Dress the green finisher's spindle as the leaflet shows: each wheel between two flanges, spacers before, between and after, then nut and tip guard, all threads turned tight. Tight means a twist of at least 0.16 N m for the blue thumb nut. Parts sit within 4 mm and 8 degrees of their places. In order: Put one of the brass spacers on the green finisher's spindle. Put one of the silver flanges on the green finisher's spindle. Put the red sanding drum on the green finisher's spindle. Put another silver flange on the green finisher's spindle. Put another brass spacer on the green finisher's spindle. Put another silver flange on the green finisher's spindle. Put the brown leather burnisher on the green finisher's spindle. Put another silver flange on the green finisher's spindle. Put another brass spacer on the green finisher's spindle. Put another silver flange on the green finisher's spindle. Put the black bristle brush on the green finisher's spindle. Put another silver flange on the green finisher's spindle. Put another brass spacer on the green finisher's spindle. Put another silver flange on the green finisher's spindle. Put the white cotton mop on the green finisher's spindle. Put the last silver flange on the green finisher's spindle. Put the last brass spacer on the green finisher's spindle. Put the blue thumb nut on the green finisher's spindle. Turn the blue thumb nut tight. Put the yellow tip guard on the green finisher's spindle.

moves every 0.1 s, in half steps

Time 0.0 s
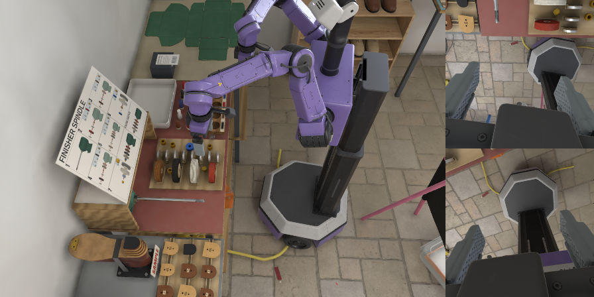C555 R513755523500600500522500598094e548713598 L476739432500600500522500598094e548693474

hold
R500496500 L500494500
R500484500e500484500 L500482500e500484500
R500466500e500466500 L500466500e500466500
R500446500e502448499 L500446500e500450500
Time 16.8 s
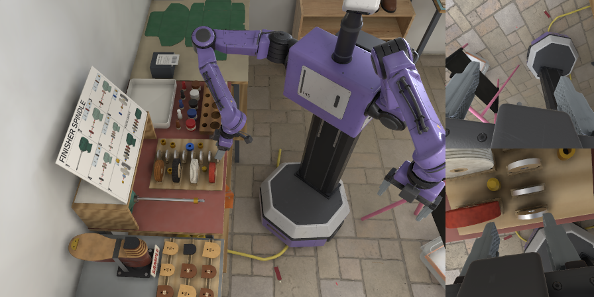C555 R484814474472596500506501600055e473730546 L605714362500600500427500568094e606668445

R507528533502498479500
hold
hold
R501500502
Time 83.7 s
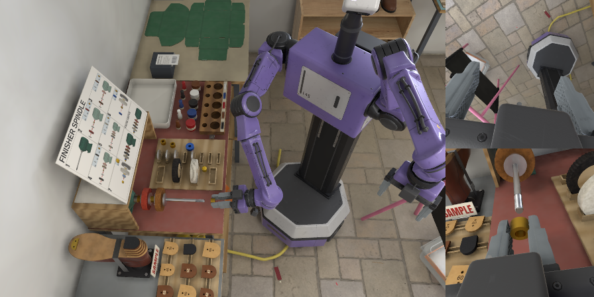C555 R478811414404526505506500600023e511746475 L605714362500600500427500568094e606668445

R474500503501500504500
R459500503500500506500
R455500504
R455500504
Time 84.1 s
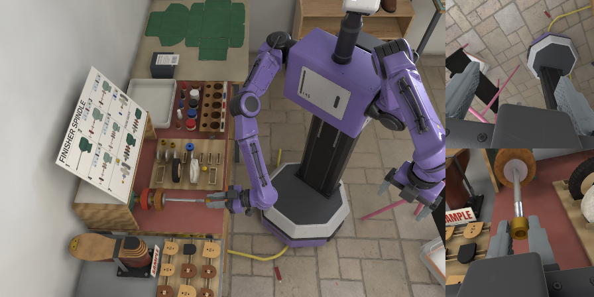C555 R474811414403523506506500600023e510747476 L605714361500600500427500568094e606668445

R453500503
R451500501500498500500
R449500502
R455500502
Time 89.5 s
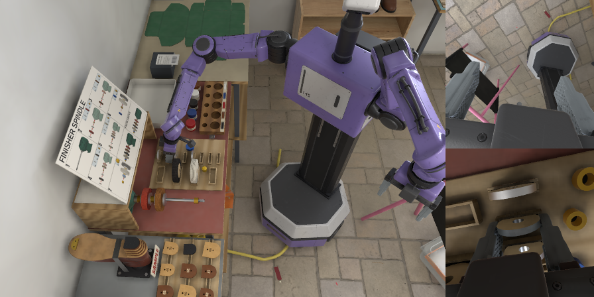C555 R429830479479598501505500600047e473742548 L605714362500600500427500568094e605668445

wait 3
R500474500
R502446499498500501500
R503406497496500501500
R512382490494500500500
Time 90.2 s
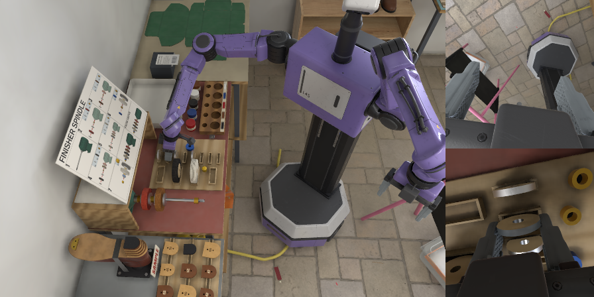C555 R429824479479598500505501600047e473740550 L605714361501600500427500568094e605668445

R529374471490500501500e505468532
R552382450489500499500
R577412427489500499500
R595442409489500499500
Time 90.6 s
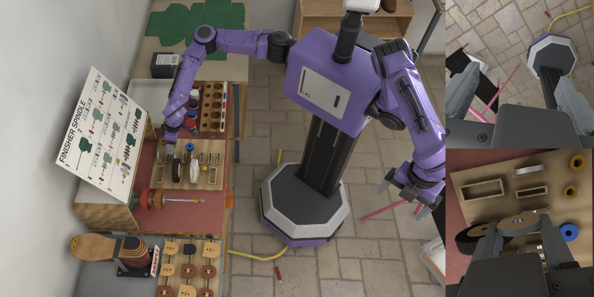C555 R436806473479598495505506600047e474735553 L605714362501600500427500568094e606668445

R607468400490500501500
R610482397490500501500
R614488395490500501500
R614492395489500499500e496504424
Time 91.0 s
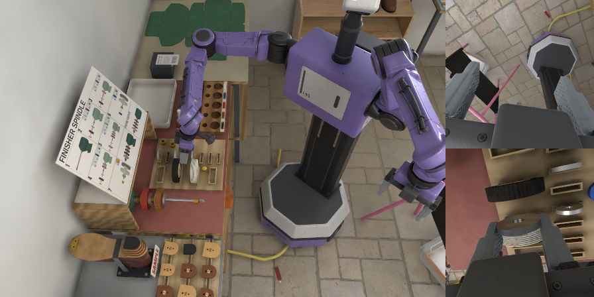C555 R452802457478597490505512599047e472733545 L605714361501600500427500568094e606668445

R614494395489500499500e500508417
R614496394489498499500e502510412
R609498391488498501500e509508404
R603508386488498501500e516512400
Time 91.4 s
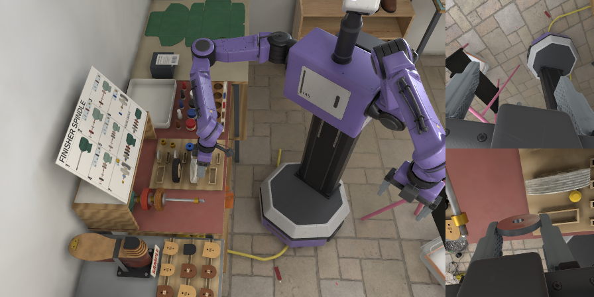C555 R470801440478596485505517598047e473734531 L605714362501600500427501568094e606668445

R585526381487500499500e523526396
R562546379487500499500
R533558389487500499500
R512562409490500501500
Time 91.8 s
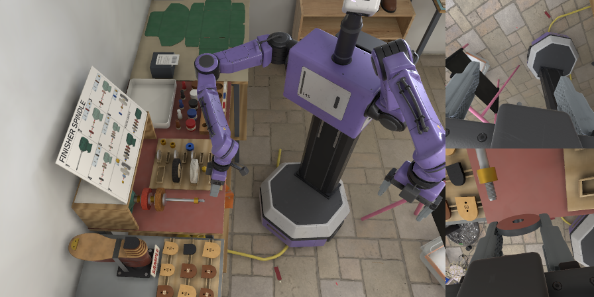C555 R481806421478595479505523597047e477739514 L605714361500600500427501568094e606669445

R500546442
R496526470
hold
hold
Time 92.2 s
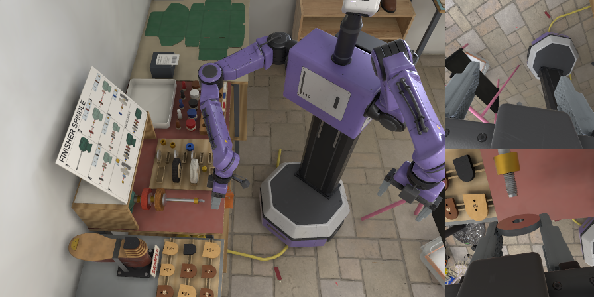C555 R481812414478595476505525597047e479742508 L605714361500600500427500568094e606669445

hold
hold
hold
hold
R499500502
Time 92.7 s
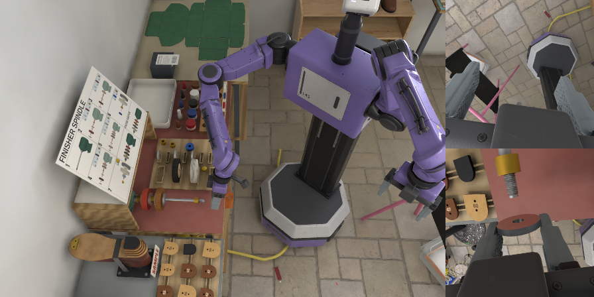C555 R481812414478595476505526597047e479743508 L605714361500600500427500568094e606669445

hold
hold
hold
R480500502500500506500
R461500501499500513500
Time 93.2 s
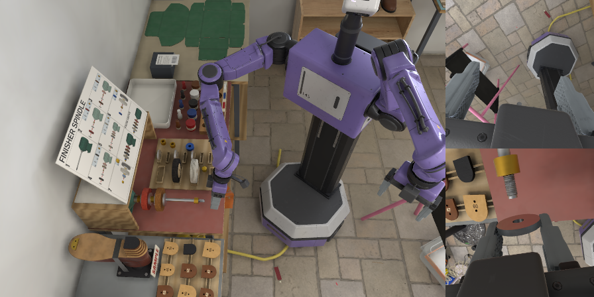C555 R481812414478595476505526597047e479743508 L605714361500600500427500568094e606669445

R451500501499500513500
R453500503
R453500503
R451502501
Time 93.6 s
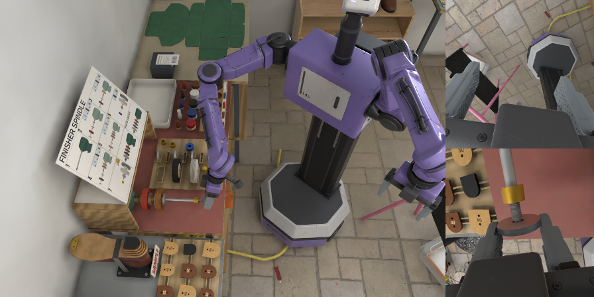C555 R473812414473593476503526597047e479742509 L605714361500600500427500568094e606669445

R449502502
R451502503
R463502502
hold
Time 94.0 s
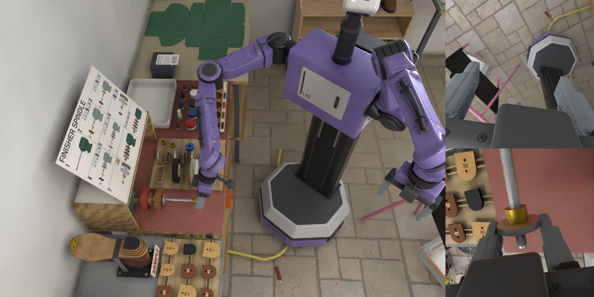C555 R465812414472593476503526596047e479742510 L605714362500600500427500568094e606669445

hold
hold
R498502501
hold
R498502501500500500510
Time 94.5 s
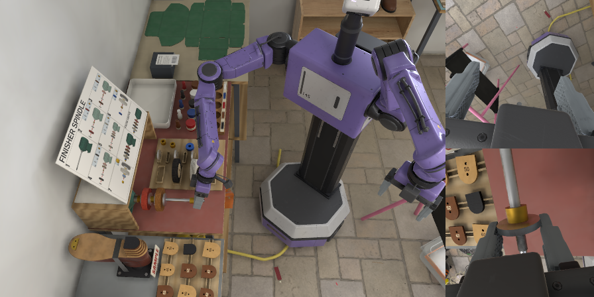C555 R464812414472593476503526596047e479742510 L605714362500600500427500568094e606669445

hold
hold
hold
R509486504
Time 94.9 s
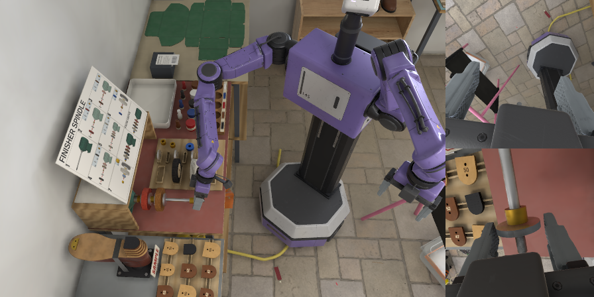C555 R464813415472593476503526596057e478742510 L605714361501600500427500568094e606669445

R519464509
R521450517499508498500
R511452526500524494500
R497464534499538490500e492490517
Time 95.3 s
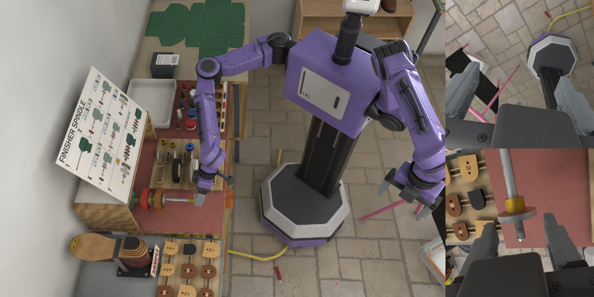C555 R466807417472593477507526596057e477739512 L605714361500600500427500568094e606669445

R484474540501548487500
R475480544500552485500
R470484548500552485500
R468484548500552485475
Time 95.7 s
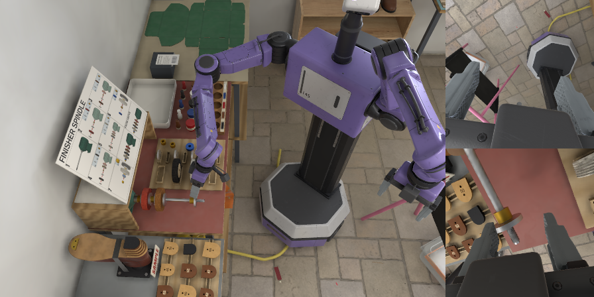C555 R463803423474595484534525591057e476738515 L605714361501600500427500568094e606668445

R466486549500552485500
R466486549500552485500
R464488550500552485500
R464490550501550487500
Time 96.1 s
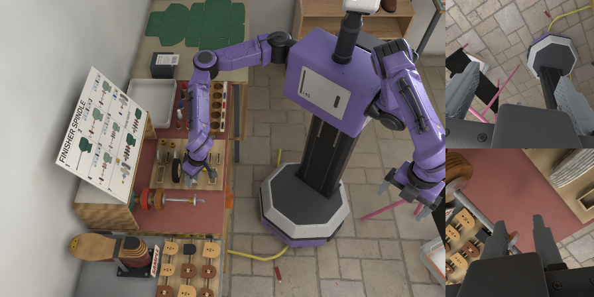C555 R458801431478597490560522577032e475737520 L605714361500600500427500568094e606668445

R462492550499550488500
R464492550499552488500
R465494551500552485500
R464496550500552485500
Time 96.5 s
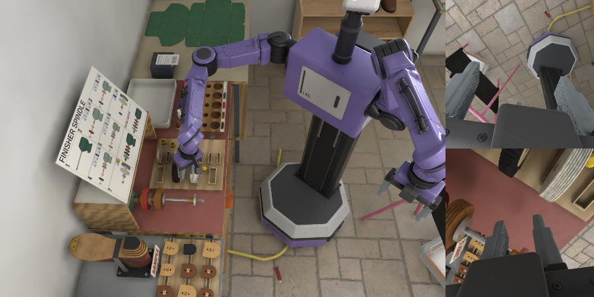C555 R452800439483598495580517557032e474737524 L605714362500600500427500568094e606668445

R464500550500552485500
R463502548500552485500
R466506549500552485500
R465508547500552485500
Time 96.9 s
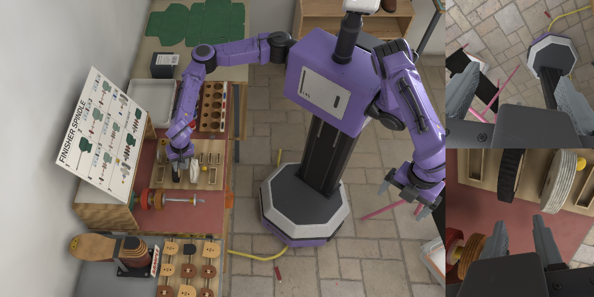C555 R447800447490599499594510532032e473737528 L605714361500600500427500568094e606668445

R465510547499552488500e497514528
R467510545499550488500e498518523
R471512544499546488500
R476512534499536490500
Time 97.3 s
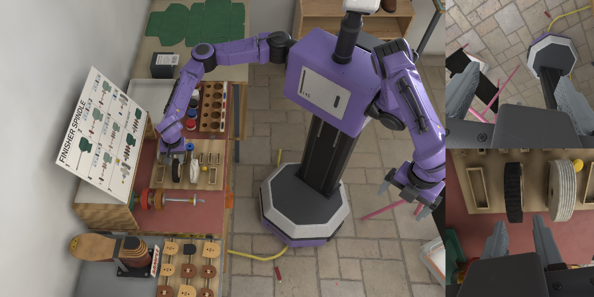C555 R442801453496600500600504508032e473739532 L605714361500600500427500568094e606668445

hold
R493504510
hold
hold
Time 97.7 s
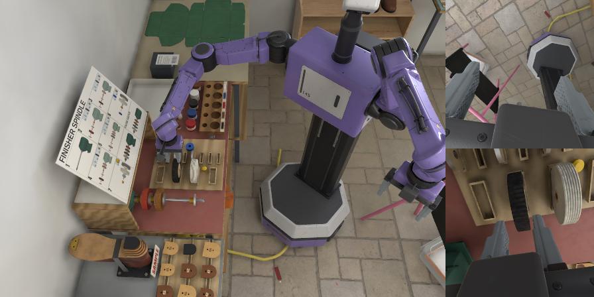C555 R440803457500600500600500495032e473740534 L605714361500600500427500568094e605668445

hold
R500516500
R499532498
R501550498
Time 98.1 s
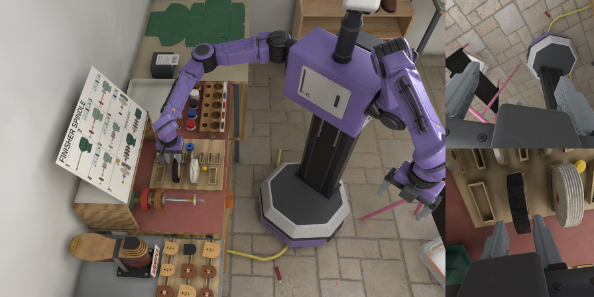C555 R440805456500600500600500495032e473741533 L605714362500600500427500568094e605668445

R501560498
R500562500
R500556500
R500538500
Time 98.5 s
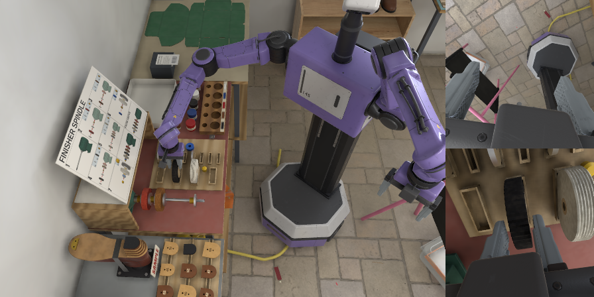C555 R440815456500600500600500495032e473745532 L605714361500600500427500568094e605668445

hold
R500506500500500500500
R500502500500500500477
hold
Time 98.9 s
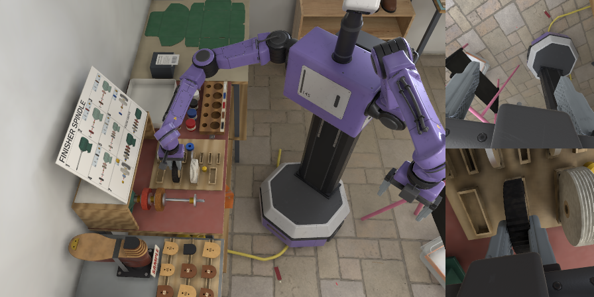C555 R440816456500600500600500495021e473746532 L605714361500600500427500568094e605668445

hold
R500500500
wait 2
R500478500
R502454499
R501422498496500499500
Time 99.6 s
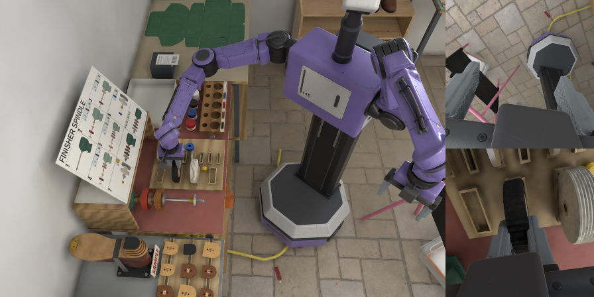C555 R440815456500600500600500495022e473745532 L605714361501600500427500568094e605668445

R507400494492500500500
R520386484485500500500
R540384472481502499500
R564404455477500500500
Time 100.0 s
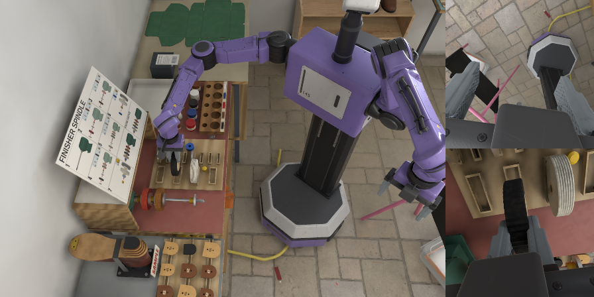C555 R442798454499600494600500495022e472738536 L605714362501600500427500568094e605668445

R587428440477500500500e499494513
R603458430479500500500e501512496
R613476423479500500500e501516483
R617488420481500499500e503518472
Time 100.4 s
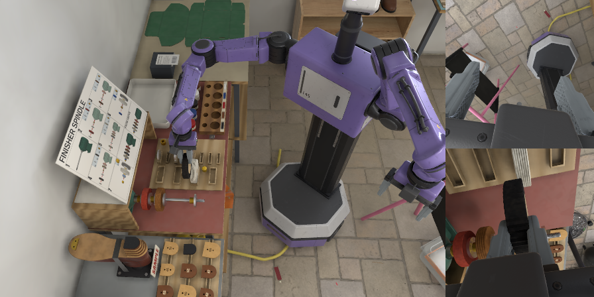C555 R454789446499599483600500495022e472738536 L605714362501600500427500568094e606668445

R617496420479500500500
R612506417479500500500
R603524415477500500500
R578550414475500501500
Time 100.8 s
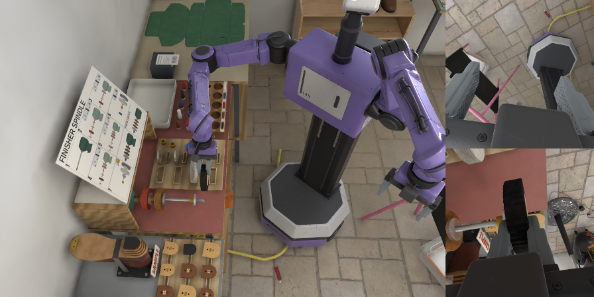C555 R474789431498596471600500495022e473742530 L605714362500600500427500568094e606668445

R551574415475500501500
R522584430477500500500
R501578446484500500500
R493554469488500501500
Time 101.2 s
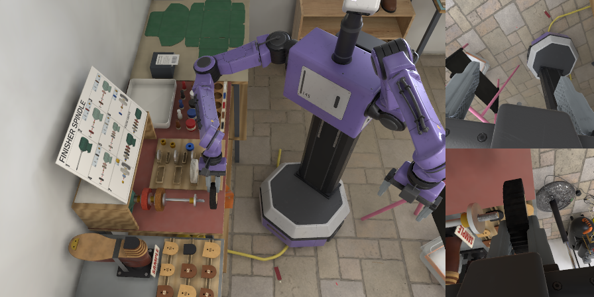C555 R480801419498592460600500495022e475749524 L605714361500600500427500568094e606668445

R492530486
hold
hold
hold
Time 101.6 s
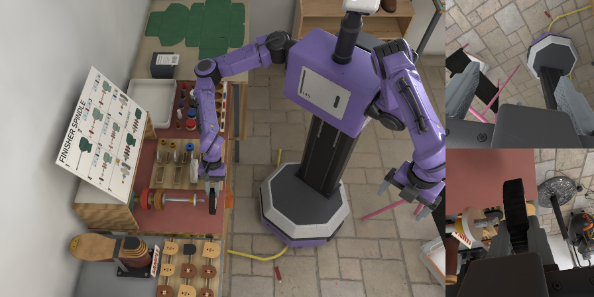C555 R479804417498591458600500495022e476752524 L605714362500600500427500568094e606668445

hold
R484500502501500504500e502506499
R469500502502500506500e501504502
R461500503
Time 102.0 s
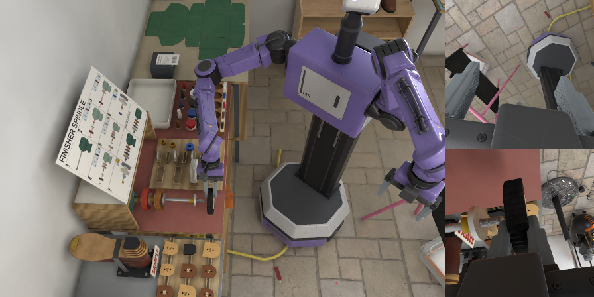C555 R477805417496591458600502495022e476752524 L605714361500600500427500568094e606668445

R459500503
R457500502499500502500
R453500503
R451500501
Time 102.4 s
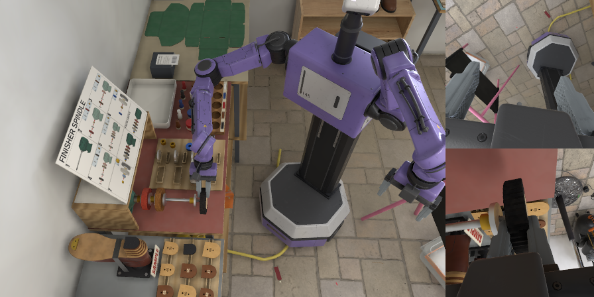C555 R471805417495591458600503495022e476752524 L605714361500600500427500568094e606669445

R453500503
R467500501
R482500501
hold
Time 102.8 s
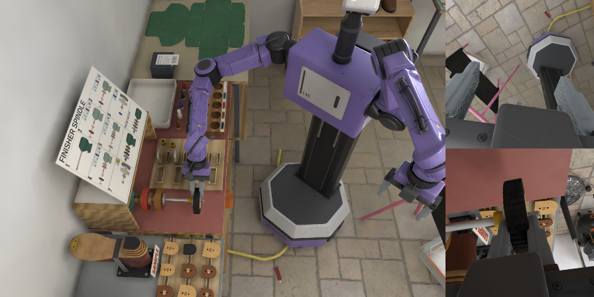C555 R465805418495590458600503495022e476751524 L605714362500600500427500568094e606669445

hold
hold
hold
R498502501500500500513
hold
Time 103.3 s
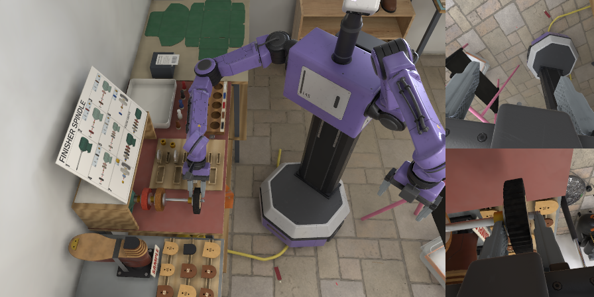C555 R464805418495590458600503495035e476751524 L605714362500600500427500568094e606669445

hold
R502500499
R502488506
R502466516
R500454529502492501500
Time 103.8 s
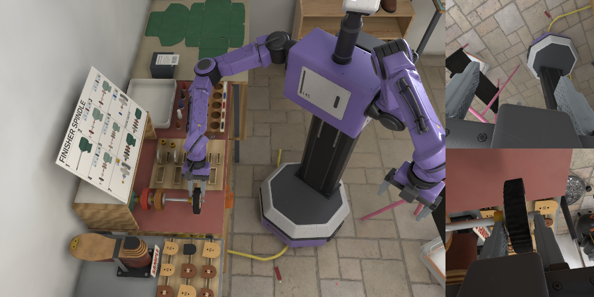C555 R465803418495591458600503495035e475751525 L605714361500600500427500568094e606669445

R493458541507478504500
R487474551510466507500
R481490559513458511500
R476500563513454511500
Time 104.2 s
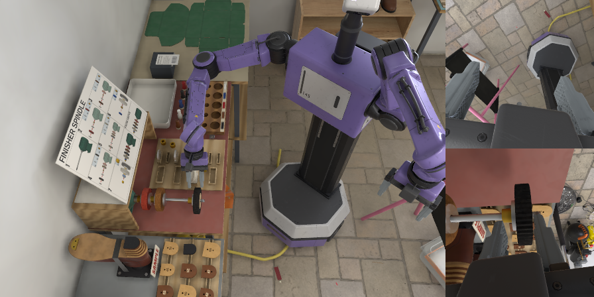C555 R463798426498592461599507509035e474747530 L605714362500600500427500568094e606669445

R473506566515452510500
R471508566515452510520
R471508566515454510500
R471510568513454511500
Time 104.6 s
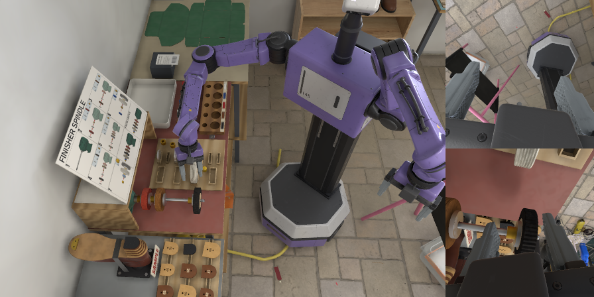C555 R459799436501595469593511535055e473744536 L605714362500600500427500568094e606669445

R469510569513454511500
R469512569514452513500
R469512569516452512500
R469512567515452510500
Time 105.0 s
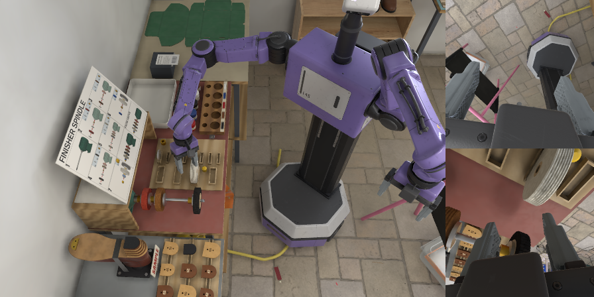C555 R454801447502597476580513559055e472741541 L605714362500600500427500568094e606669445

R469516567515454510500
R468518565513454511500e501496527
R468520565513454511500e501496527
R468522565513454511500e503502526
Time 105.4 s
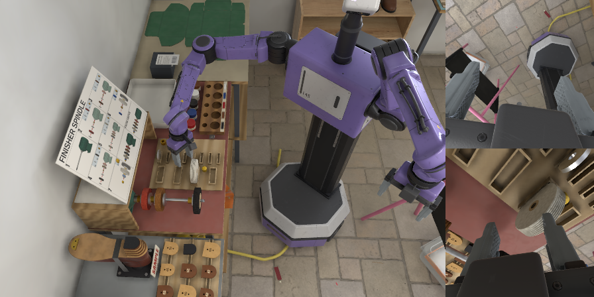C555 R449804457501599484562512578055e473740546 L605714361500600500427500568094e606669445

R470524562516454512500e502498522
R470528562516454512500
R471532560516454512500
R471534558513454511500
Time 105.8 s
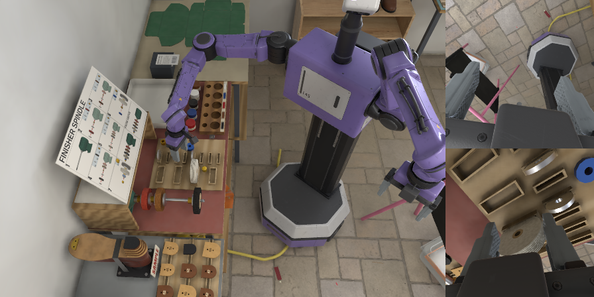C555 R444808467498600492539508592055e473740550 L605714362501600500427500568094e606669445

R472538558513452511500
R472538556513454511500
R475538551513456511500
R480532541511466509500
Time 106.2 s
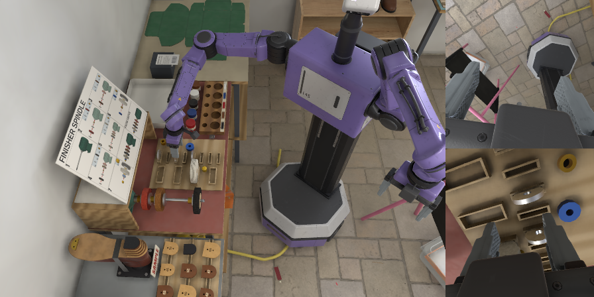C555 R441813475494600497518504598055e474740553 L605714362500600500427500568094e606669445

hold
R495510512503490503500
R499502502
hold
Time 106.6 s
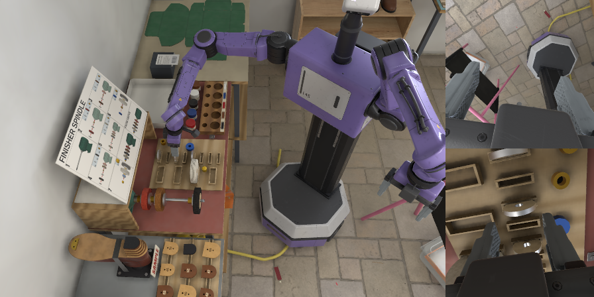C555 R439816479491600500505500600055e474740554 L605714362500600500427500568094e606669445

hold
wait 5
R502514499
R502532499
R502552499
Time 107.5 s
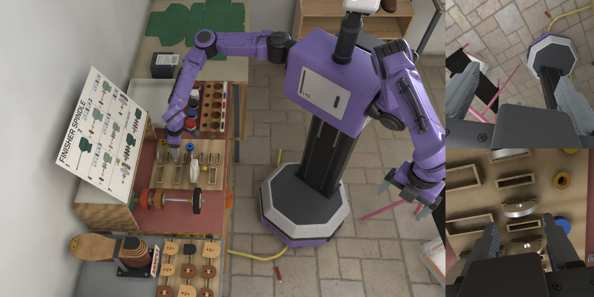C555 R439818479491600500505500600055e474740553 L605714362500600500427500568094e606669445

R500562500
R498562501
R500556500
R500536500
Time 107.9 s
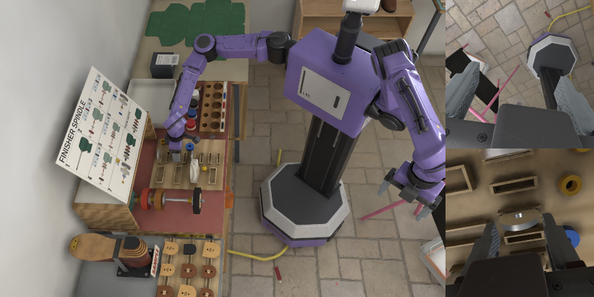C555 R439828479491600501505500600055e474744551 L605714362500600500427500568094e606669445

R500520500
R500506500
R500502500500500500481
hold
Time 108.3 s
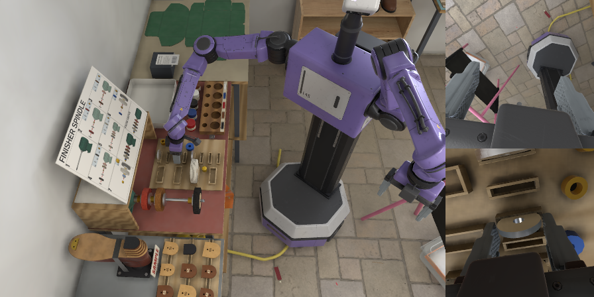C555 R439830479491600500505500600053e474744550 L605714362500600500427500568094e606669445

hold
hold
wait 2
R500476500
R502450499
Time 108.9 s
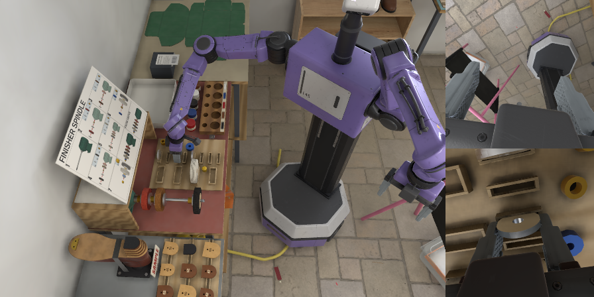C555 R439830479491600501505500600047e474744551 L605714362500600500427500568094e606669445

R503414497496500501500
R508390492494500500500e502468529
R522378475492500500500e502468522
R538384456489500499500e500474508
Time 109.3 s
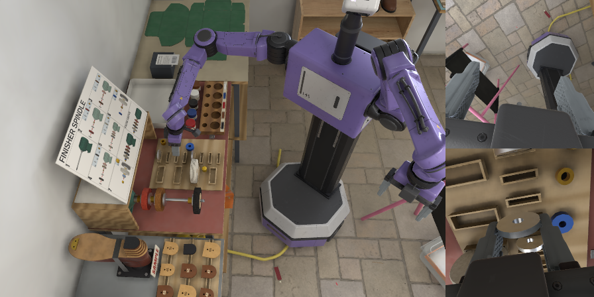C555 R440812477491600497505504600047e474740555 L605714362500600500427500568094e606669445

R560406431489500499500e496482487
R577434412488500501500
R590462398490500501500
R595480393490500501500
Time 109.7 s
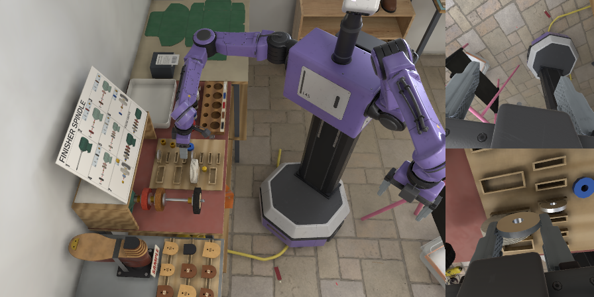C555 R450802465490599492505509599047e473737551 L605714362501600500427500568094e606669445

R597488392489500499500
R598492392489500499500
R598492392487500499500e500510417
R598494390488500501500e504512410
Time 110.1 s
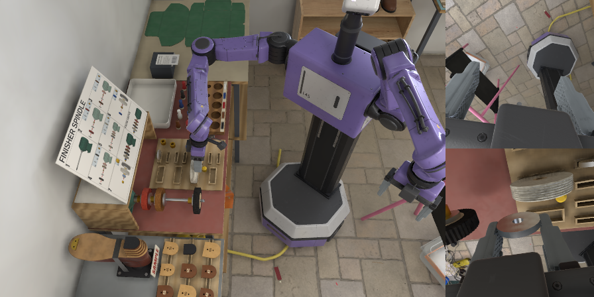C555 R467801446490599486506515599047e472737539 L605714362501600500427501568094e606669445

R593500387488500501500e510522408
R586512383488500501500e516522400
R566530380487500499500e523532398
R546548381487498499500
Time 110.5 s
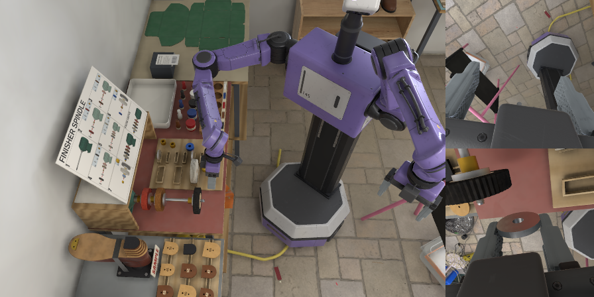C555 R479803427490597480506521598047e474741523 L605714362500600500427500568094e606668445

R522558394489498499500
R505558413490500501500
R497542445
hold
